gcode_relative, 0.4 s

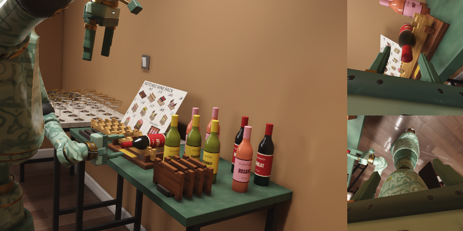R 277 -269 451, -9 12 -99, -48 -88 -7, 110. L 428 101 92, 91 41 2, 2 0 -100, 58. Base. Camera 162 -1192 495, 34 92 -20, 94 -32 9

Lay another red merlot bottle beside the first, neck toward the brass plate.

T2 G91 G1 X18.2 Y-23.6 Z33.5 A-9.2 B8.4 C-1.2 S58.2
